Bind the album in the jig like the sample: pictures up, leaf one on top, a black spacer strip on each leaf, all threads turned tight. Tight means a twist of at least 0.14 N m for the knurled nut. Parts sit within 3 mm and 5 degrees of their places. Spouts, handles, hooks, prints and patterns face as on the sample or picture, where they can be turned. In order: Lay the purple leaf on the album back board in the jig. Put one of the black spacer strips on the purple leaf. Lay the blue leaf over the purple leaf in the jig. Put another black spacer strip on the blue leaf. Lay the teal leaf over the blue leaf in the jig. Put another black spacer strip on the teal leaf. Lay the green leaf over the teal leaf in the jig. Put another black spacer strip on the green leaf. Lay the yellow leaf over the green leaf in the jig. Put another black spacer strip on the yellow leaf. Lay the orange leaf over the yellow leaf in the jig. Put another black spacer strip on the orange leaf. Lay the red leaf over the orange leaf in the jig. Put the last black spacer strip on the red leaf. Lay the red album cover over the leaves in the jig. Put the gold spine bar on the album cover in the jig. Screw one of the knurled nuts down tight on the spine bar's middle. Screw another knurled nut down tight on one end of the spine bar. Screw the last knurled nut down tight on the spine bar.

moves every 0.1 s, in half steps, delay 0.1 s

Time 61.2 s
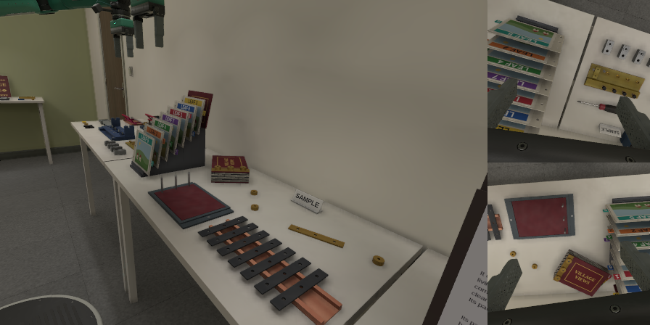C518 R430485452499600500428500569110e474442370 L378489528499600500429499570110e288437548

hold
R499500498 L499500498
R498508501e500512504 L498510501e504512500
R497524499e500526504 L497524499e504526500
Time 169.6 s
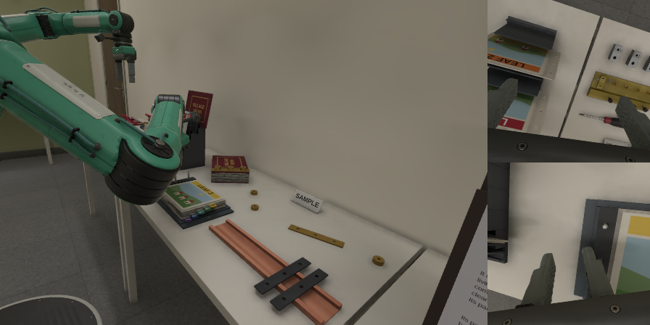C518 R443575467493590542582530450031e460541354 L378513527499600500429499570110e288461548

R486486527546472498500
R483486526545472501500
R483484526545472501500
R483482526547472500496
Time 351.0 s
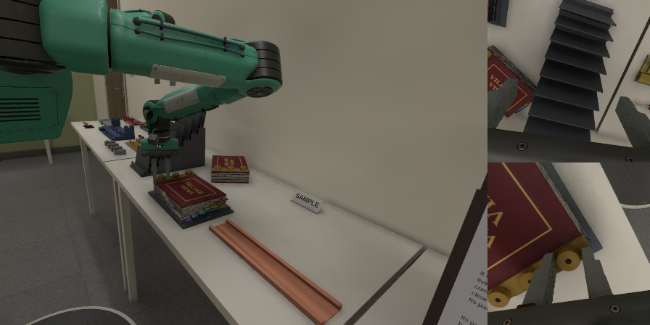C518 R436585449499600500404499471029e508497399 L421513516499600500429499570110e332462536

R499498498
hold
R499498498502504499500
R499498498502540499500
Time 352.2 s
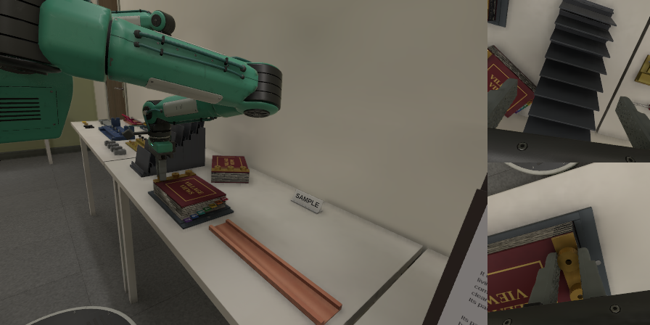C518 R437585449500600500453500588021e509507395 L421513516499600500429499570110e332461536

R498498496500604500500e499528487
R499498498500604500500
R499498498500604500500
R499500498502604499500
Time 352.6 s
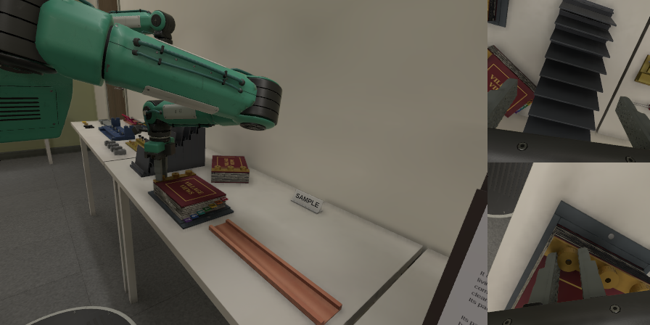C518 R437585449499600500529500596021e508514392 L421513516499600500429499570110e332461536

R498500496500604500500
R498500496500606500500e496532486
R499500498502604499500
R499500498500604500500
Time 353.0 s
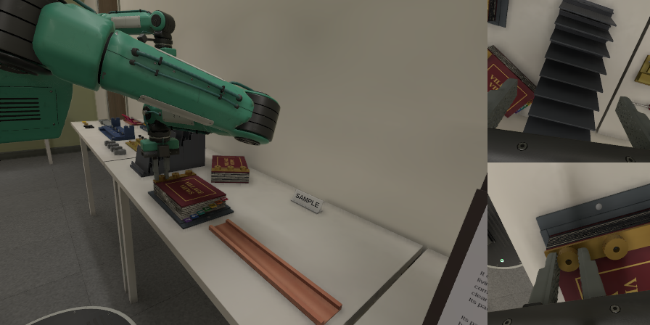C518 R436585449500600500588501547021e507522389 L421513516499600500429499570110e332462536

R499500498500604500500
R499500498502604499500
R501500497502604499500
R501500497500604500500e487534486
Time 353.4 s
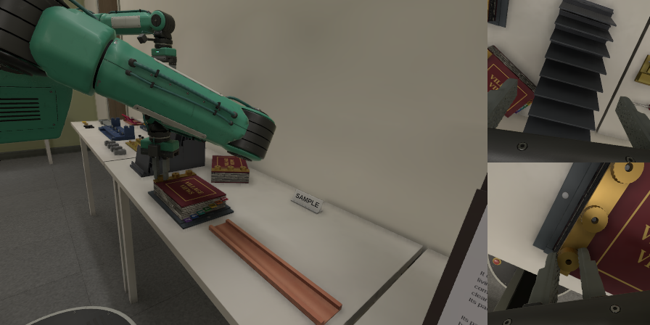C518 R436585449499600500596501471021e505530386 L421513516500600500429499570110e332462536

R498500496500602500500
R498500496500604500500
R500500496500604500500
R501500497500604500500
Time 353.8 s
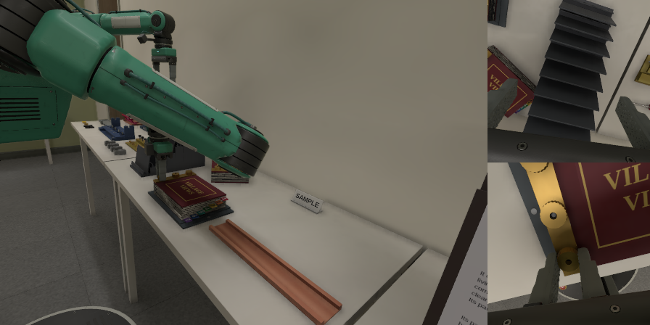C518 R436585449499600500547500412021e502538383 L421513516499600500429499570110e332462536

R501500497500604500500
R501500497500604500500e477538489
R500500496499598498500
R500500496499566498500
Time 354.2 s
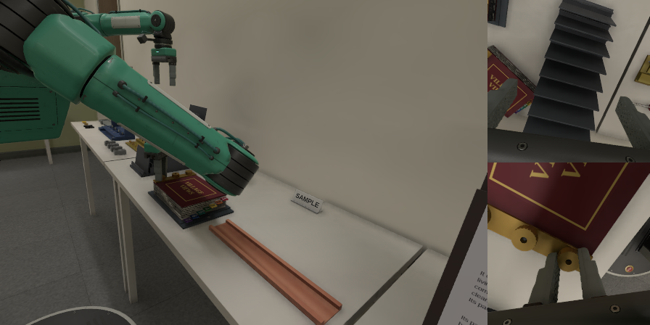C518 R436585449499600500472500404021e497547380 L421513516500600500428499570110e332462536

hold
R500500496500504500500
hold
R501498497
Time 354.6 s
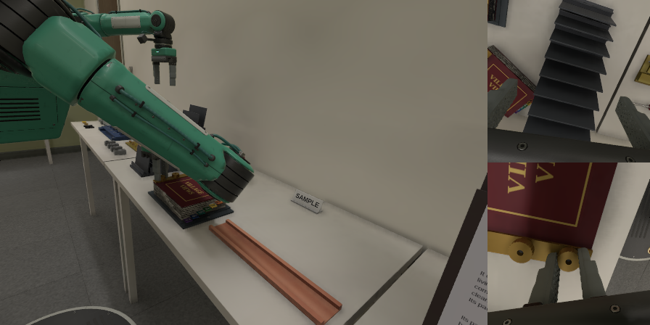C518 R436585449499600500453500412021e494551379 L421513516500600500429499570110e332462536

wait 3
R501498497500500500510
R501498497500500500508
hold
hold
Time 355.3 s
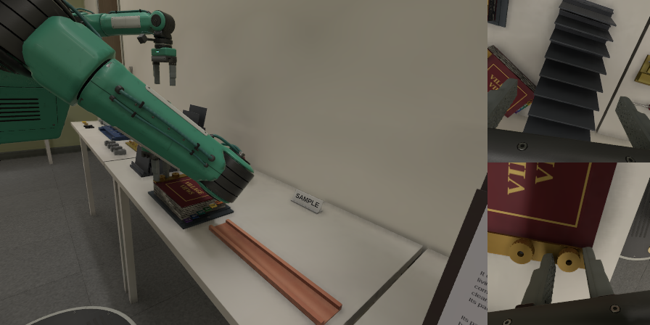C518 R437585449499600500452500412030e494551379 L421513516499600500429499570110e332462536

R497498499500496500500
R496500497500466500500
R498500496500426500500
R501498497500402500500
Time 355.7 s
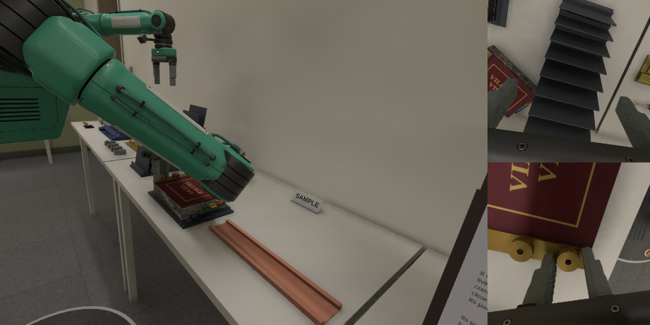C518 R436585449499600500462500408029e495550379 L421513516499600500429499570110e332462536

R502498499500396500500
R502498499500396500500
R499498498500396500500
R499498498501396502500
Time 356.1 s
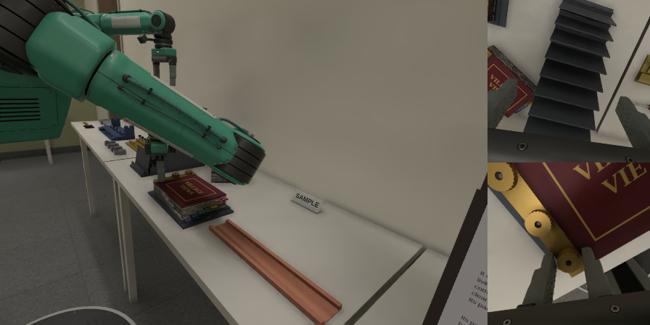C518 R437585449500600500536500407029e500541382 L421513516499600500429499570110e332462536

R499498498501396502500
R499498498500396500500
R498498496500396500500
R499498498500398500500
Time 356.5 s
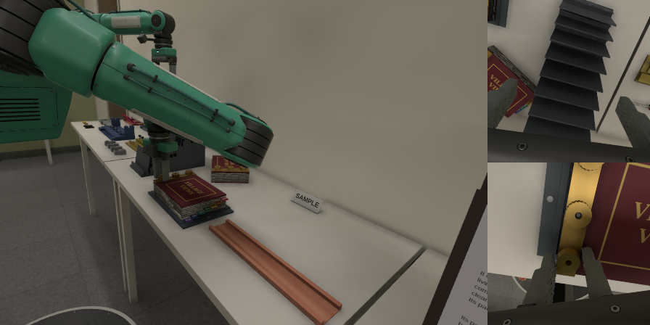C518 R436585449499600500591500460029e504533385 L421513516499600500429499570110e332462536

R499498498500396500500e514456516
R499498498500396500500
R499498498500396500500
R499498498500396500500
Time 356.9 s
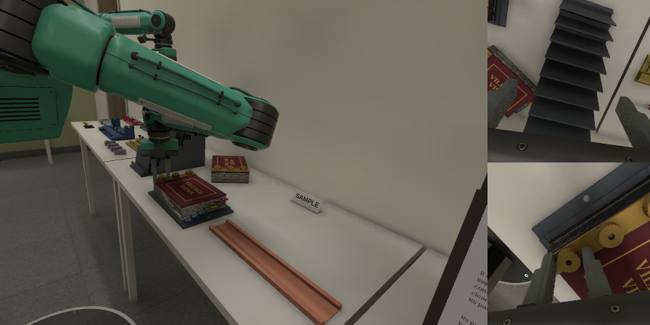C518 R436585449500600500593500536029e507524388 L421513516499600500429499570110e332462536

R500498500501396502500
R501498497500396500500
R501498497500396500500
R499498498500396500500
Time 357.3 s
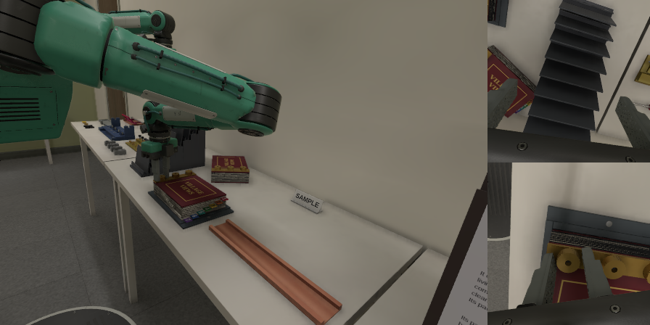C518 R437585449500600500541500591029e508516391 L421513516499600500429499570110e332462536

R499498498500398500500
R499498498500396500500
R499498498500394500500
R499498498500396500500
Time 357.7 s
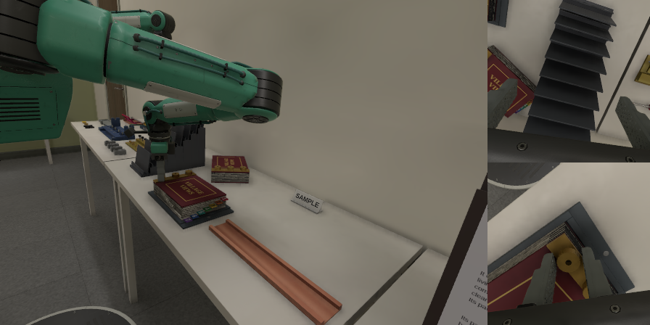C518 R437585449499600500464499593029e509510394 L421513516499600500429499570110e332462536

R499498498500398500500
R499498498500428500500
R501498497499470498500
R499498498500494500500
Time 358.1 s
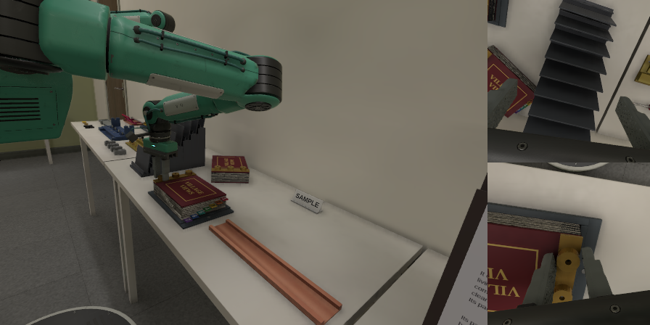C518 R436585449499600500413499549029e509504396 L421513516499600500429499570110e332462536

R499498498500500500471
hold
hold
hold
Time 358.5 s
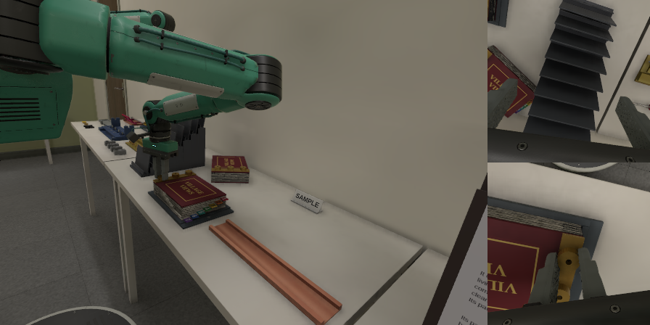C518 R437585449499600500411500547022e509503397 L421513516499600500429499570110e332462536

hold
R499500498500532500500e501506497
R499500498500576500500
R499500498500600500500
R499500498500606500500
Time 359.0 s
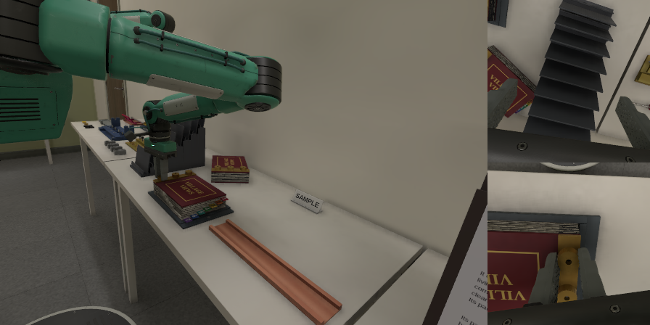C518 R437585449500600500427500568021e509505396 L421513516499600500429499570110e332462536

R499500498500606500500
R499500498500606500500e501530484
R499500498502608499500
R499500498502608499500
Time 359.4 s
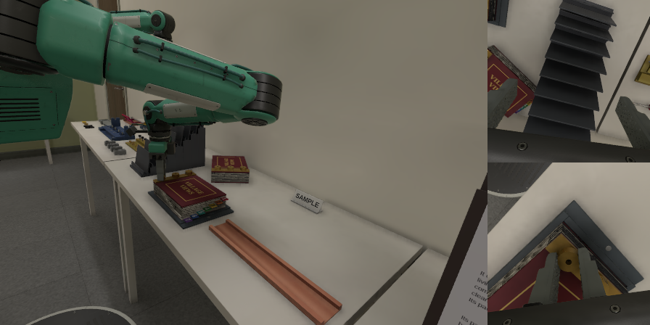C518 R437585449499600500498500600021e509512393 L421513516499600500429499570110e332462536

R499500498501606502500
R499500498501606502500
R498500496500606500500e494532487
R498500496500606500500
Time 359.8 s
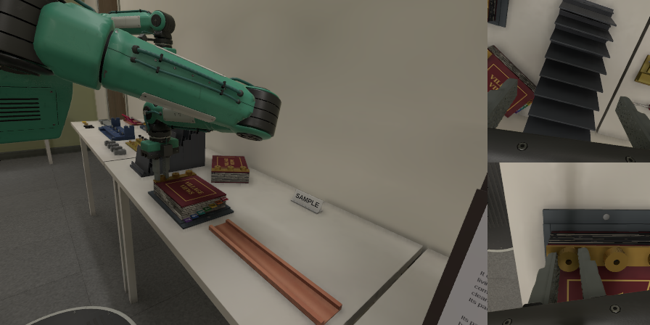C518 R437585449499600500571501570021e508521389 L421513516499600500429499570110e332462536

R498500496500608500500
R498500496500608500500
R498500496500606500500
R499500498500606500500
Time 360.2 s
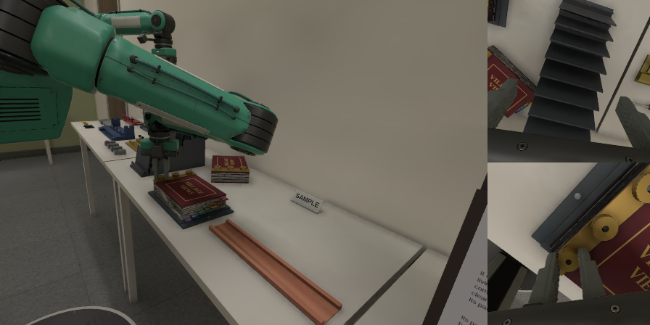C518 R436585449499600500600501496021e506528386 L421513516499600500429499570110e332462536

R499500498500606500500e488534488
R499500498500606500500
R500500496500608500500
R500500496500606500500
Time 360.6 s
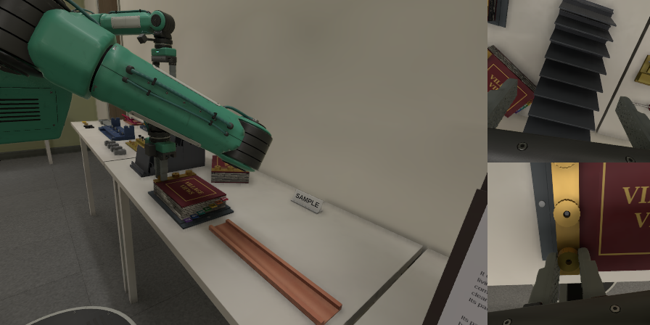C518 R436585449499600500567501426021e503536383 L421513516500600500429499570110e332462536

R500500496499606498500
R501500497499606498500
R501500497500576500500
R501500497500534500500
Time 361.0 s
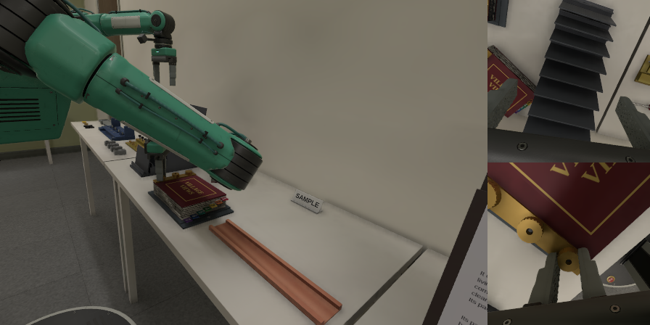C518 R436585449499600500494500400021e498546380 L421513516500600500429499570110e332462536

hold
hold
R500500496500500500511
hold
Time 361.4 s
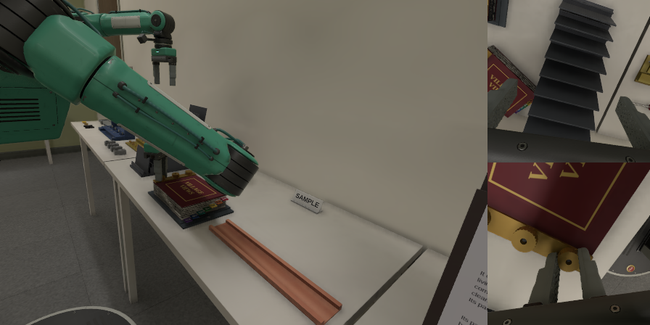C518 R436585449499600500479500402021e496548380 L421513516500600500429499570110e332462536

R499500498
hold
hold
hold
R499476498
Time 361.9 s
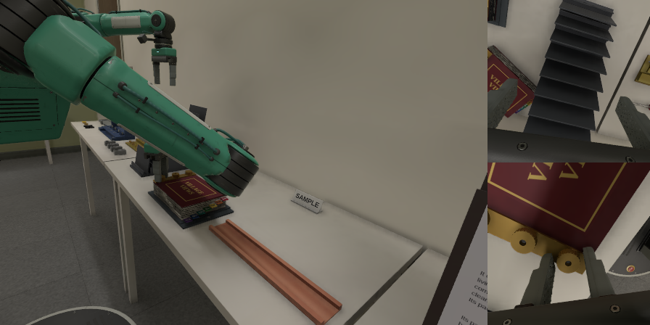C518 R437585449499600500479500402032e496548380 L421513516499600500429499570110e332462536

R504454494500496500510e516472510
R524438476500484500500e546434494
R548432456500472500516e564418463
R563434442500464500500e571402440
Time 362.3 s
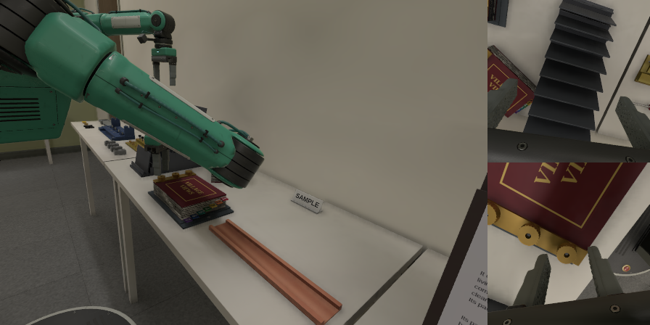C518 R439577447499600500484500401042e501541380 L421513516500600500429499570110e332462536

R570438436500462500511e562408425
R568440437500462500500e547428412
R564442439500462500505
R550454452500470500500
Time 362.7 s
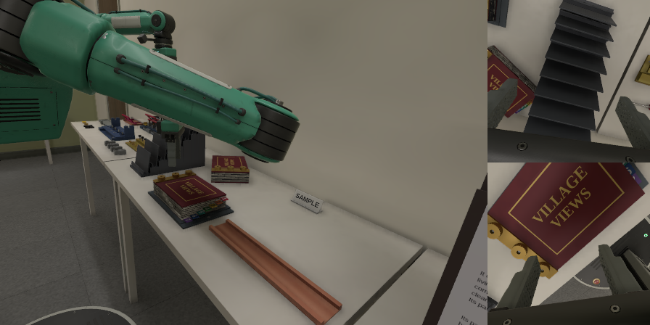C518 R453563434500600501512501401065e514522365 L421513516499600500429499570110e332462536

R534470469498480501500
R515484484498490501500
hold
R499498498
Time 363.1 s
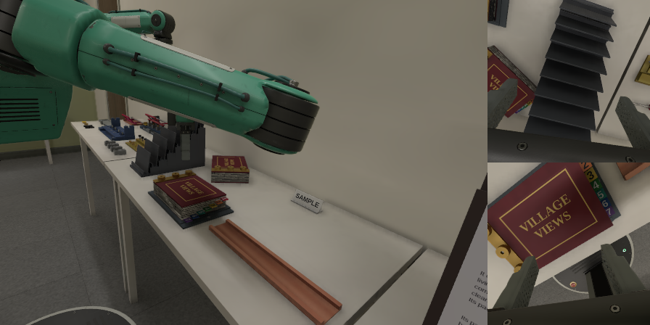C518 R461556427499600500529501404070e517516353 L421513516499600500428499570110e332462536

hold
hold
hold
hold
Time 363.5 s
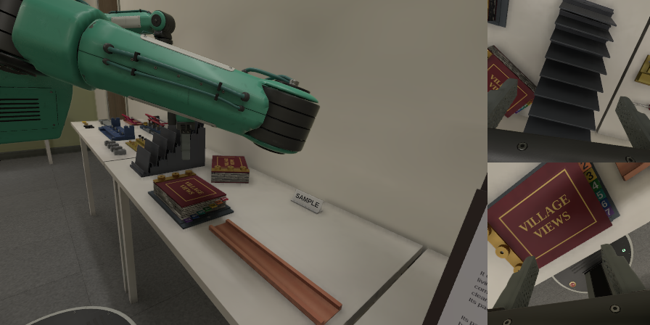C518 R461556427499600500528501404070e517515353 L421513516499600500429499570110e332462536

hold
hold
hold
hold
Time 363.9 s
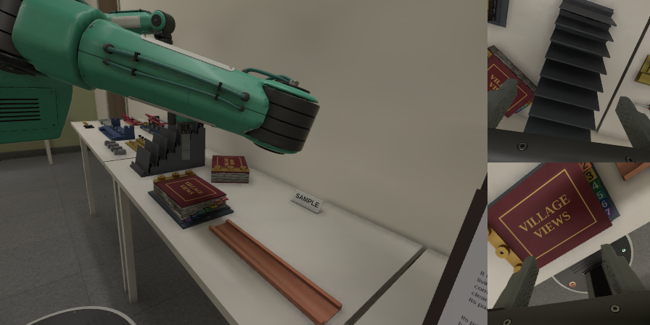C518 R461556427499600500528501404070e517515353 L421513516499600500429499570110e332462536

done
